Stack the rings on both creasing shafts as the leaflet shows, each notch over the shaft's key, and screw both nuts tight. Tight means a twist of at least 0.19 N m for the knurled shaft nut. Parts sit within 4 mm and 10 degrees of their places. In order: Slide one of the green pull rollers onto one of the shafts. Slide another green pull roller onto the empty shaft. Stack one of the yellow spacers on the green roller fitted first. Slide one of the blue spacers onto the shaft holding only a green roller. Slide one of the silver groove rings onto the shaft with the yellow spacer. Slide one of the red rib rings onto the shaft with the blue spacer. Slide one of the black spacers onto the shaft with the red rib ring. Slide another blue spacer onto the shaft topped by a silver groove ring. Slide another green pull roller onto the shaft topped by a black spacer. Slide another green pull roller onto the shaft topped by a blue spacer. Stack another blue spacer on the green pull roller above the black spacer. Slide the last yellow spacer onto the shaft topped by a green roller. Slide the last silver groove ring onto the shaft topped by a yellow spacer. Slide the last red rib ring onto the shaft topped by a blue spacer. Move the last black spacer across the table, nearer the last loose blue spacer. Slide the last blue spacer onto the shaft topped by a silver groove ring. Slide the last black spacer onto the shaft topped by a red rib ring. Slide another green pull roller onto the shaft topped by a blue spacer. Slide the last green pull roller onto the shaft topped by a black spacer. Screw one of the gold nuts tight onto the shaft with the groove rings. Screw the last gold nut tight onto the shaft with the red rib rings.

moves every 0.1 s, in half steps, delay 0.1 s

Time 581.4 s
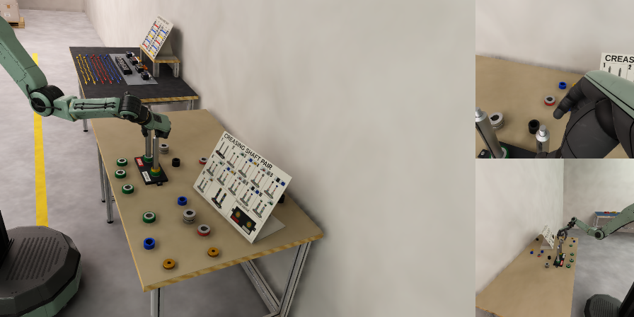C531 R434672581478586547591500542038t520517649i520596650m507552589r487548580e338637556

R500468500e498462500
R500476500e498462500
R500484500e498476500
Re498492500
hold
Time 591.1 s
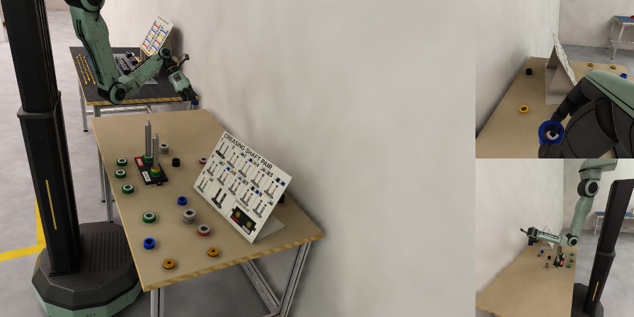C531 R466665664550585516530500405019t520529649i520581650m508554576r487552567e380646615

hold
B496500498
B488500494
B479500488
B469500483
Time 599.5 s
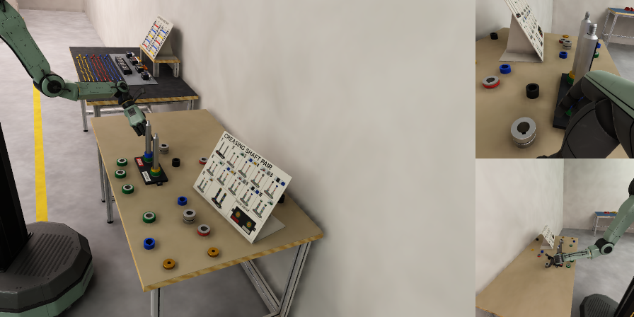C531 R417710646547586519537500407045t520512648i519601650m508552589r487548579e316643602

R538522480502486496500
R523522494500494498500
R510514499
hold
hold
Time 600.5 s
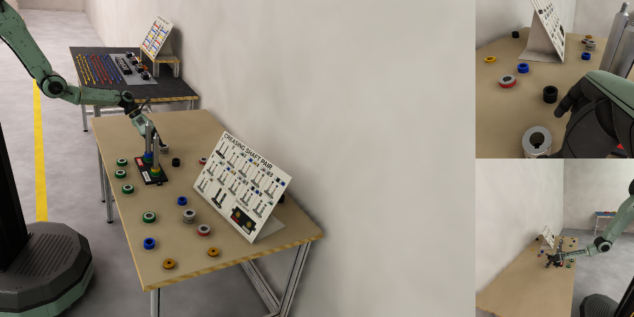C531 R427720644547585525546500411039t519516648i519596650m508552589r487548579e324640605

R519534510t500504500i500495500
R512524505i500495500
R506512503t500503500i500496500
Rt500503500i500496500
Rt500503500i500496500
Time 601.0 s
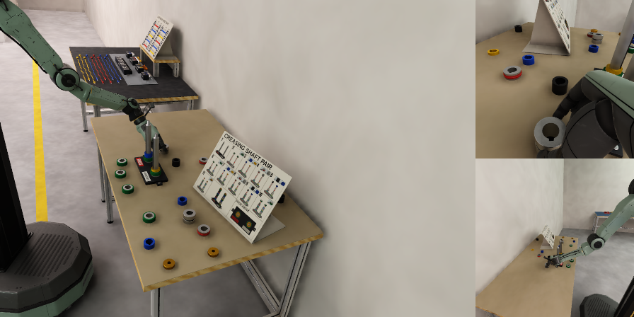C531 R431727646547585525546500411030t519521648i519589650m508552589r487548579e331635611

Rt500504500i500496500
Rt501503500
Rt502511498i502489498m500500497r500501498
Rt502520496i503481496m500500496r500500496
Rt502522495i503479495m500500496
R500498500t501523495i503477495m500500496r500500497
R502482500m500500496r500500497
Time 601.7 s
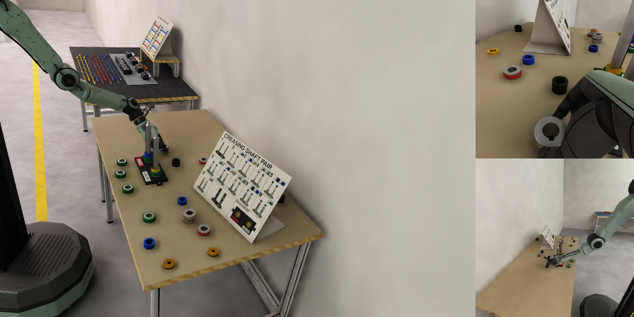C531 R431727646547585525546501411026t519524648i520587650m508552585r487548575e331635611

R502462500m500500496r500500497
R514436499498494500500t503523495m500500496r500501497
R528416497498488502500t504523495m500500496r500501497
R543406488498482504500
R556404480497476506500m500501498r500501497
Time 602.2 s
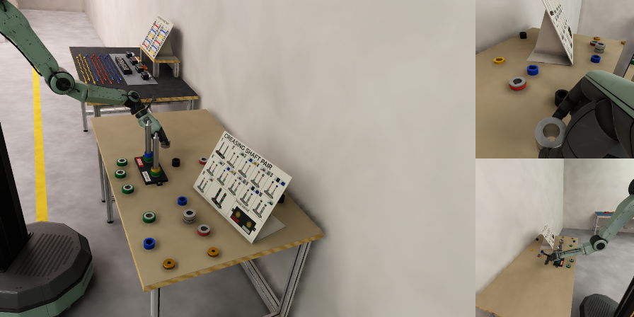C531 R436712646544586526551500414026t518524648i520586650m508552578r487549571e327639604

R556406464495472506500
R544408446495472506500m500502498r500501498
R526416428496472504500
R513418415496472502500t504523495r500501499
R502422406496472502500
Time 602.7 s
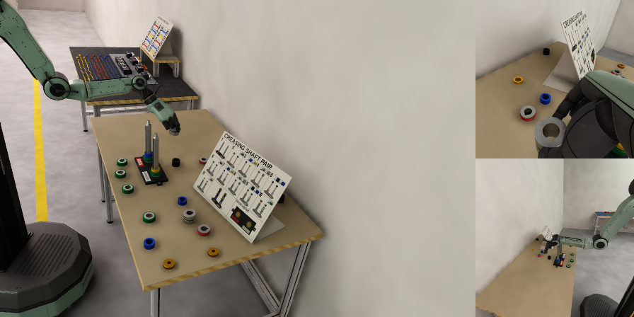C531 R447688632531589532572500430027t518524648i520586650m508554576r487551568e326642593

R496424401498472502500
R491430396498472502500
R487436394498472500500
R485442394500470500500
R481446393502466500500
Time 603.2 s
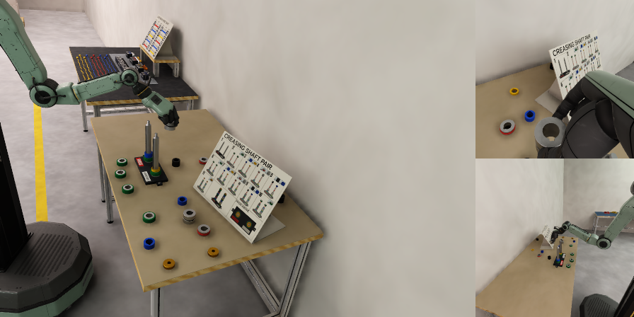C531 R444669604520590538588500452027t519524648i520586650m508554575r487551567e322644580

R479456395502464498500
R480470403504460498500
R479480411508456499500
R481494430510458499500
R483506450512460499500
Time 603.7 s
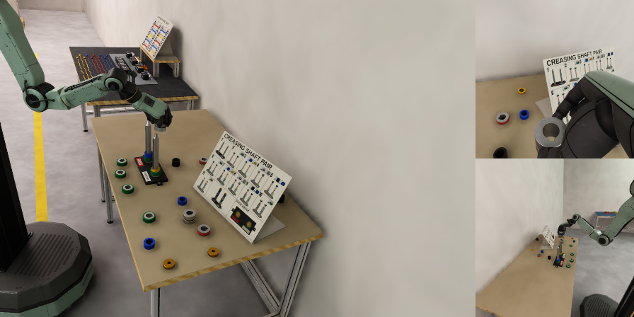C531 R438660577506588547599499488027t519524648i520586650m508554575r487551567e326643568

R486514476510470501500
R492514497506482501500
R495508506502490500500
hold
hold
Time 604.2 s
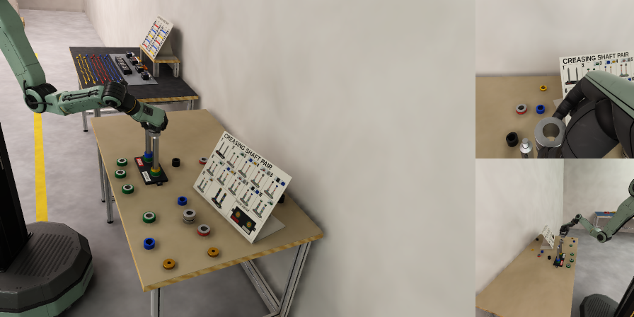C531 R435663574496585552600499509027t519524648i520586650m508554575r487551567e329641564

hold
R499506526500502500500
R497512552500504502500
R496514558500504502500
R497514548500504500500
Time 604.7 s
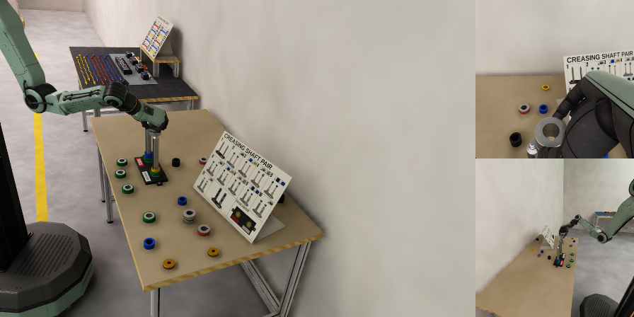C531 R435665581496585552600500507027t519524648i520586650m508554575r487551567e327643567

R497520528
R499520510
R498520500
R498520500
R498518500
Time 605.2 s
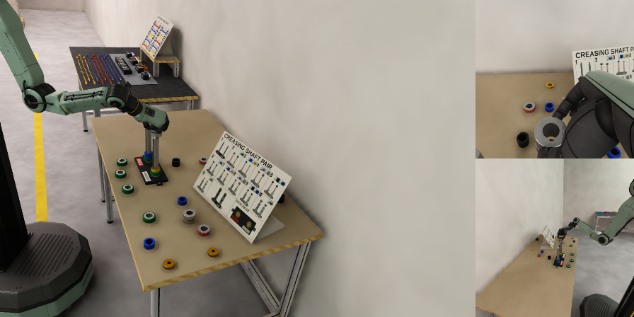C531 R434672586496585552600501506027t519524648i520586650m508554575r487551567e324644569

R500518500
R500516500
R500518500
R500524500
R500532500
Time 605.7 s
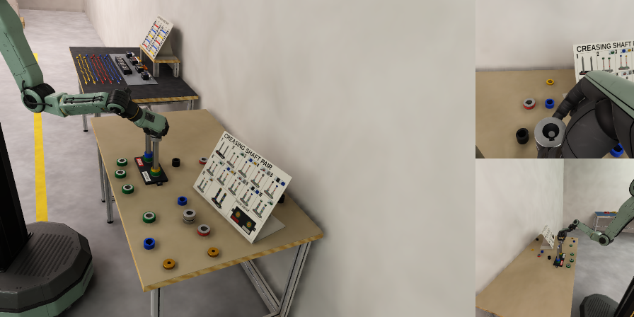C531 R434678586496585552600501506027t519524648i520586650m508554575r487551567e323644569

R500546500
R500558500
R500572502
R500580502
R500582502
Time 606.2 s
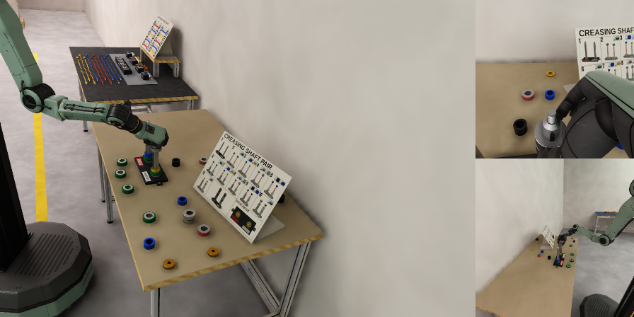C531 R434694586496585553600501506027t518524648i519586650m508554575r487551567e323644570

R500580502
R500568502
R500554502
R498534500t505523495
R500518502
